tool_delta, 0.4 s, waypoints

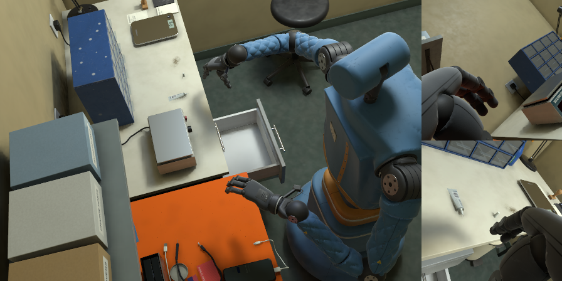R -116 1408 1206, 0 100 0, -81 0 58, 96, tips 17 -13 122, 29 106 123, 6 107 125, -18 107 121. L -39 1344 661, -63 69 35, 62 72 -31, 50, tips 17 -14 124, 27 -80 125, 6 -80 125, -16 -81 121. Camera 1946, -9 84 54, 99 10 0

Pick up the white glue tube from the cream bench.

R500500511500500500500t500500500 L500508507500499501499t500500500i500499500m500500500r500500500
